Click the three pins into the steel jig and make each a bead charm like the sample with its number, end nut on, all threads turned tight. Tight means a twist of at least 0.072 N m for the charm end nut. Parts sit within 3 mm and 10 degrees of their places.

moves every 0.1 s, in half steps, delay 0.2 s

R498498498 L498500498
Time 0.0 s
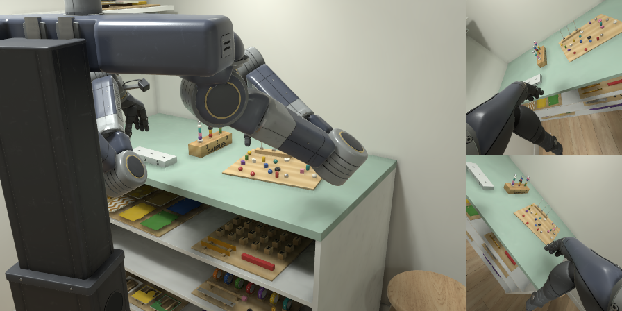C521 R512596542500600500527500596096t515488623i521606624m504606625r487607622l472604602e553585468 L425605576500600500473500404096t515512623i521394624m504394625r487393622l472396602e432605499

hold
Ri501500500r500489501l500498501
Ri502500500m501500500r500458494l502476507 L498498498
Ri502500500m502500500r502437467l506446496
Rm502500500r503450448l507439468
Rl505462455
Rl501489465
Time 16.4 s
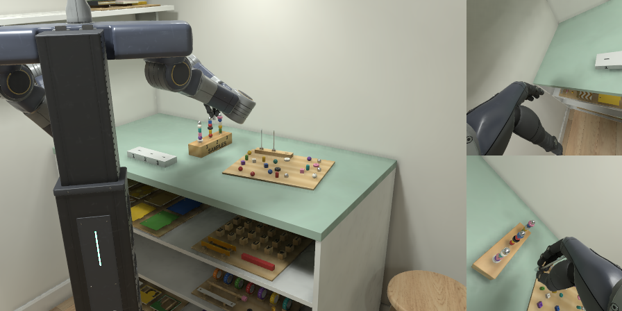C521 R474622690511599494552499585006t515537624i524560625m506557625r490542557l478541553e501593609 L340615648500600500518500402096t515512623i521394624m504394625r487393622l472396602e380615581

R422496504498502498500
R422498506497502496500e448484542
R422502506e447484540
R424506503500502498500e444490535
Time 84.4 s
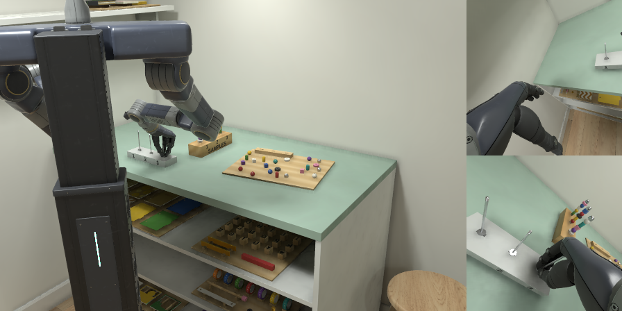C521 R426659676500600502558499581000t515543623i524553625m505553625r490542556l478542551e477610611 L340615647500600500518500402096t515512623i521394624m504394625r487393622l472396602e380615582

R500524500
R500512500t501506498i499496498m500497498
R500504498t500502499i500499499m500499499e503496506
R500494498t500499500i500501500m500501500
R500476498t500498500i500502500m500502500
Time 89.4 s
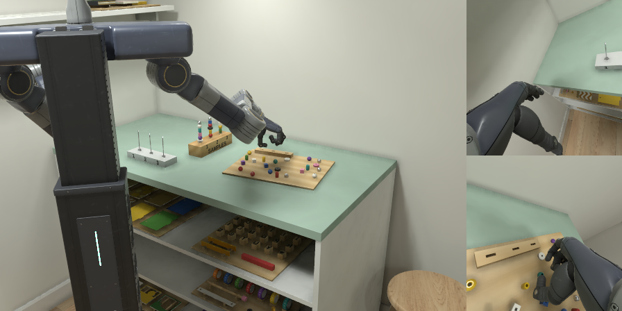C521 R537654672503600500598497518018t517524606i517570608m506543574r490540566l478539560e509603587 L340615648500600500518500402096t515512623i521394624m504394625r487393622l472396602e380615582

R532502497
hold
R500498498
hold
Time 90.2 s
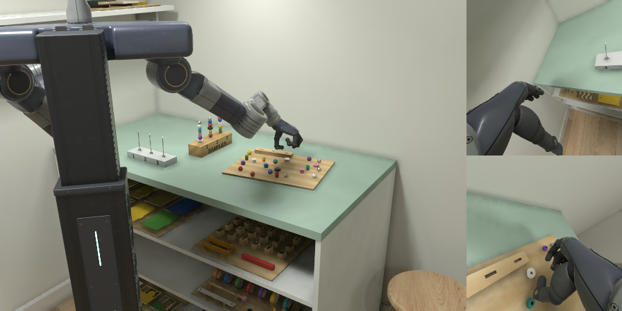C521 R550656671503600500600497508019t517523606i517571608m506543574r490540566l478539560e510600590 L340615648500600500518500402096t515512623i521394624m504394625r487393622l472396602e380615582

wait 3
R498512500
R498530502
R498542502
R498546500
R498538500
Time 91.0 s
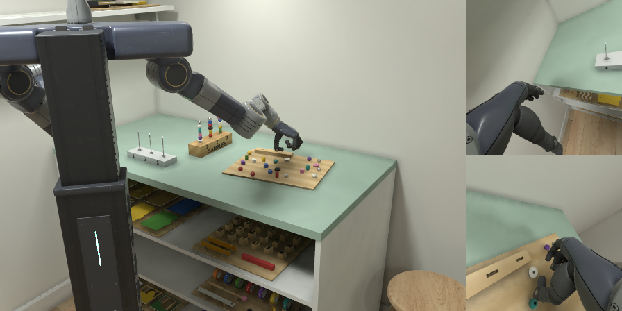C521 R550659672503600500600497508019t517523606i517571608m506543574r490540566l478539560e509601591 L340615648500600500518500402096t515512623i521394624m504394625r487393622l472396602e380615582

R498526498
R497512496
hold
hold
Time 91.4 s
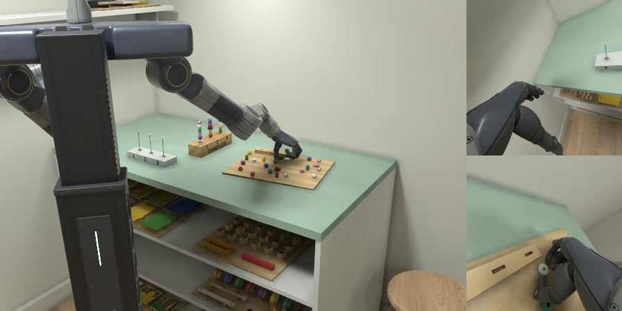C521 R550668672503600500600497508019t517523606i517571608m506543574r490540566l478539560e506603593 L340615648500600500518500402096t515512623i521394624m504394625r487393622l472396602e380615582

R500498498t500504500i500496500
Ri500495500
Rt501504500
Ri501495500
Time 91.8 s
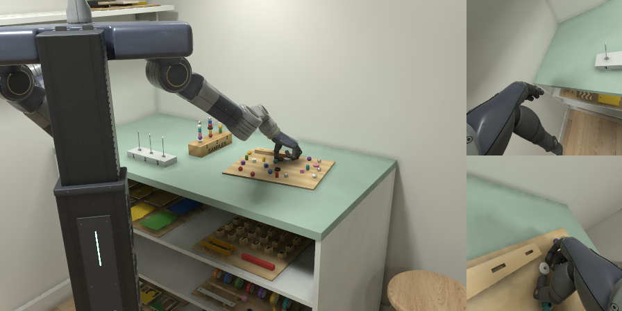C521 R550669672503600500600497508016t517525606i517569608m506543574r490540566l478539560e506603593 L340615648500600500518500402096t515512623i521394624m504394625r487393622l472396602e380615582

Rt501502500i501495500
Rt500502500i500495500
Rt500499500i500499499l500500499
Rt500502499i500498498m500500497r500500497l501500497
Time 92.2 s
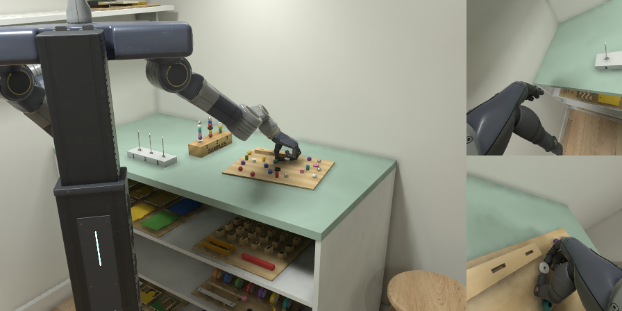C521 R550669672503600500600497508011t518528606i518564608m506543574r490540566l478539560e506603593 L340615648500600500518500402096t515512623i521394624m504394625r487393622l472396602e380615582

hold
Rt500504499i500496499m500500497r500500497l501500497
Ri501496499m500500497r500500497l500500498
Ri501495499m500500497r500500497l500500498
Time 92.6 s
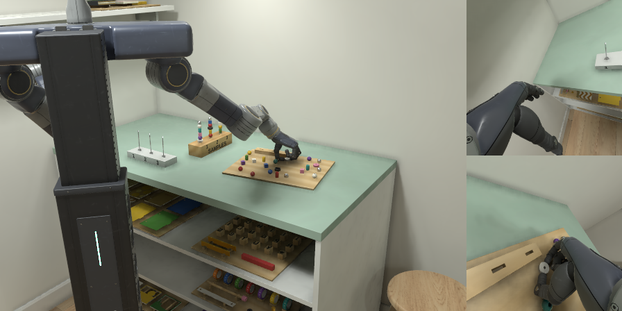C521 R550669672503600500600497508010t518529606i518564607m506543571r490540564l479539557e506603593 L340615648500600500518500402096t515512623i521394624m504394625r487393622l472396602e380615582

Rt500503499m500500497r500500497l500500498
R498494498m500500497r500501497l501501498
R498476498
R494458499500498500500m500501498l500501498
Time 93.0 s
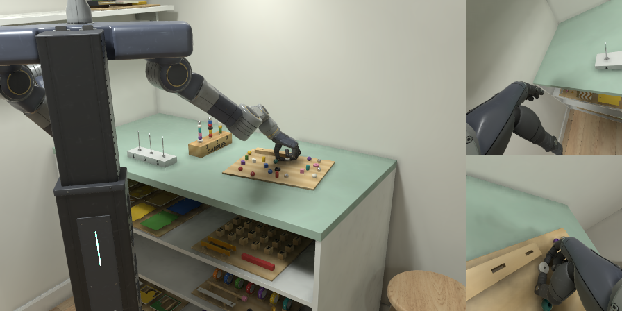C521 R550669672503600500600497508009t518529606i518563608m506543568r490540560l479539555e506603593 L340615648500600500518500402096t515512623i521394624m504394625r487393622l472396602e380615582

R482448501500492500500e516490487
R466446503500486500500m500501498r500501499l500501499e516492484
R446452506500480500500e508500483
R425462509500476500500e500506486
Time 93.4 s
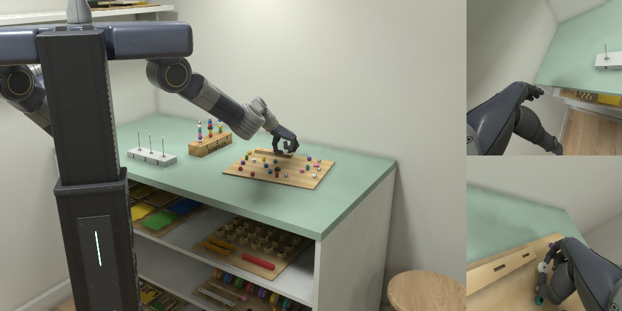C521 R548660673503600501599497512010t518529607i518563608m506544565r490541559l479541552e508602591 L340615648500600500518500402096t515512623i521394624m504394625r487393622l472396602e380615582

R411466513500472500500r499501499e497508490
R405466514500470500500e497506496
R403464514500468500500
R401466515498468500500
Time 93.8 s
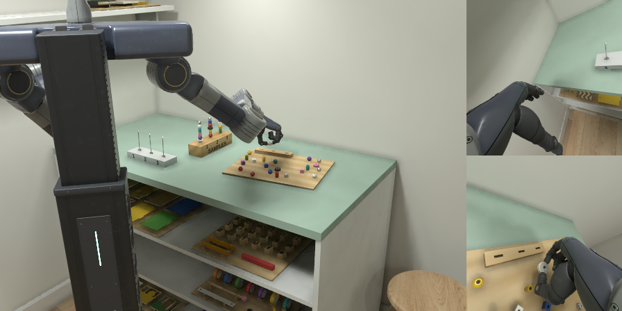C521 R531651676504600502595496532010t518529607i518563608m506545564r490542558l479541552e509603587 L340615648500600500518500402096t515512623i521394624m504394625r487393622l472396602e380615582

R401466515498468500500
R401466515500468502500e497494519
R401466515500470502500e497490523
R403464514500470500500e494490529
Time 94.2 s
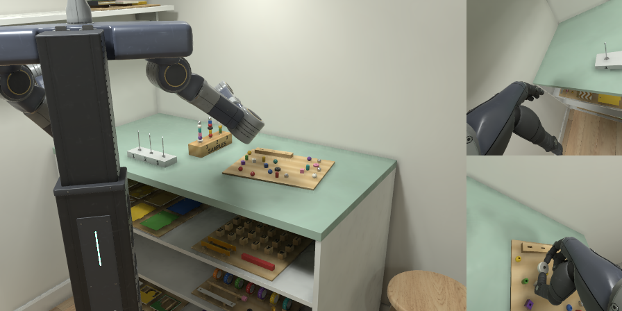C521 R509644679504600502584496554010t518529607i518563608m506545564r490542557l479541552e508604588 L340615648500600500518500402096t515512623i521394624m504394625r487393622l472396602e380615582

R403464514500468500500e493488533
R403464514500468500500e489486536
R401466515500470502500e486486541
R401468515500470502500e482486545
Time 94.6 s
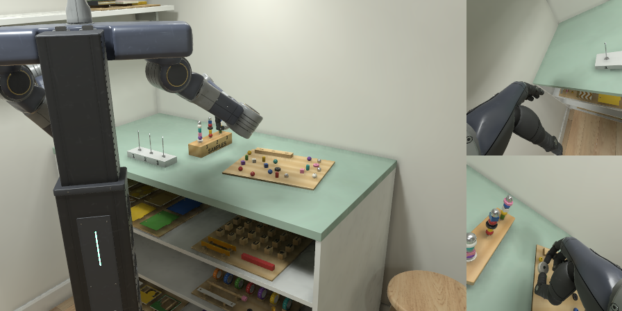C521 R487636683503600502569496572010t518529607i518563608m506545564r490542557l479541552e507601594 L340615648500600500518500402096t515512623i521394624m504394625r487393622l472396602e380615582

R399472515500468500500e478486546
R399476515500468500500e475484546
R399484515500470500500e470486545
R397494515500470500500e466490543
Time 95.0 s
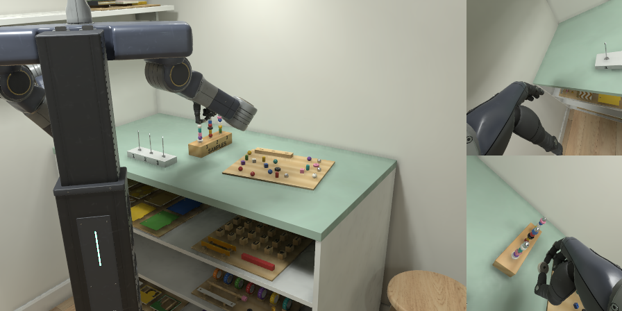C521 R465630687502600503549496587010t518529607i518563608m506545564r490542557l479541552e503598603 L340615648500600500518500402096t515512623i521394624m504394625r487393622l472396602e380615582

R397502515500468502500e462492542
R397508515500468502500e459494538
R399514515500470500500e457494537
R399518513502470500500e453494535
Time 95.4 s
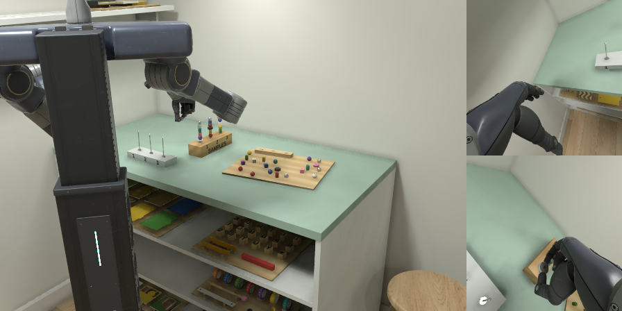C521 R442630691501600503527497596010t518529607i518563608m506545564r490542557l479541552e495596613 L340615648500600500518500402096t515512623i521394624m504394625r487393622l472396602e380615582

R399522513502468502500e452496531
R401524515500468502500e450494530
R407522514500470500500
R415518513502474500500
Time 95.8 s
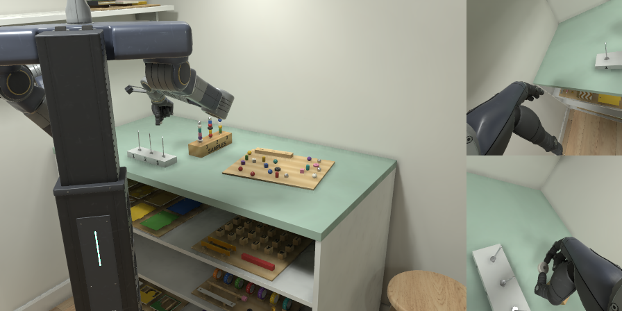C521 R420634694501600503503497600010t518529607i518563608m506545564r490542557l479541552e485594621 L340615648500600500518500402096t515512623i521394624m504394625r487393622l472396602e380615582

R435512510502480502500
R456506504500486502500
R478502501
hold
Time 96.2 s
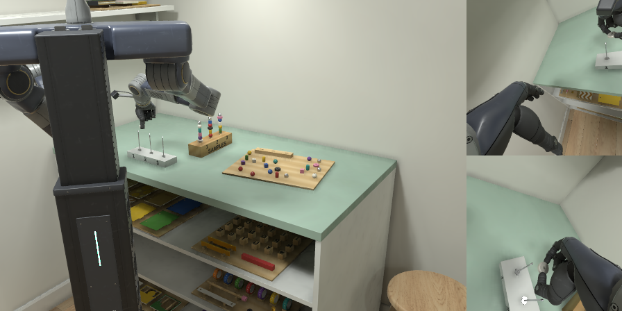C521 R403638697500600503485497599010t518529607i518563608m506545564r490542557l479541552e474593626 L340615648500600500518500402096t515512623i521394624m504394625r487393622l472396602e380615581

hold
hold
hold
hold
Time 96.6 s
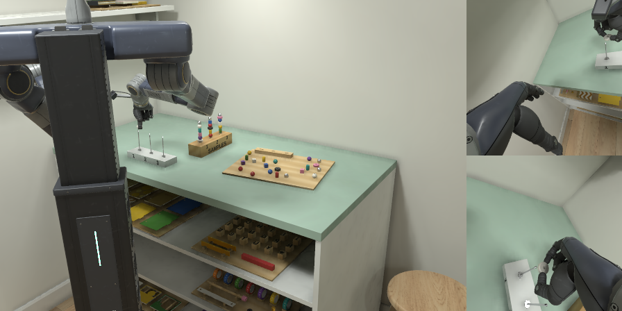C521 R401639697500600503484497599010t518529607i518563608m506545564r490542557l479541552e472593627 L340615648500600500518500402096t515512623i521394624m504394625r487393622l472396602e380615581

R502498498
hold
hold
R500500498
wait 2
R494500499
R490502498
R488506498
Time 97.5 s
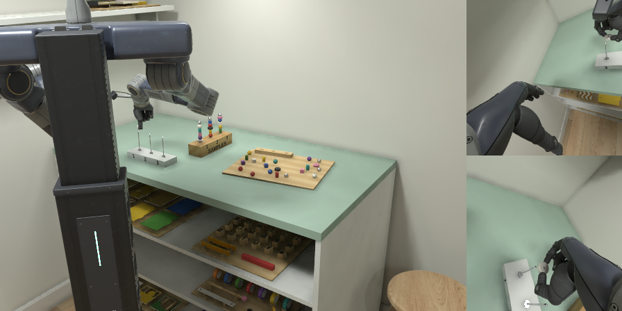C521 R401639698500600503484497599010t518529607i518563608m506545564r490542557l479541552e472593627 L340615648500600500518500402096t515512623i521394624m504394625r487393622l472396602e380615581

R490510499
R496510499
R499508496
R499508496e500498502
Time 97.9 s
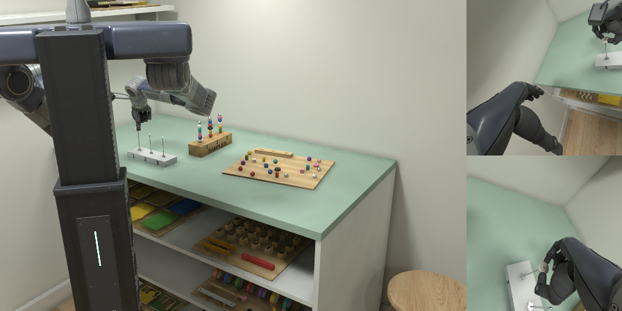C521 R399640698500600503484497599010t518529607i518563608m506545564r490542557l479541552e470593627 L340615648500600500518500402096t515512623i521394624m504394625r487393622l472396602e380615581

R500508498
R500504498
hold
hold
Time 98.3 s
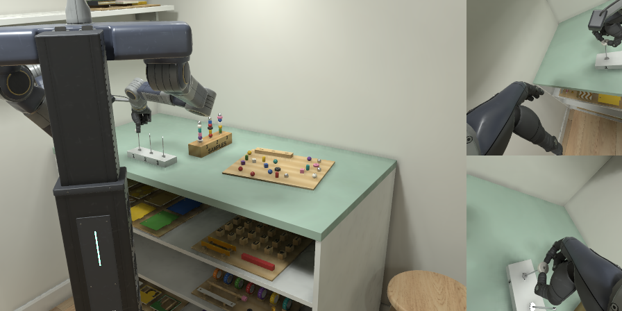C521 R399643698500600503484497599010t518529607i518563608m506545564r490542557l479541552e470594627 L340615648500600500518500402096t515512623i521394624m504394625r487393622l472396602e380616582

hold
R499518496
R497540494
R497556496
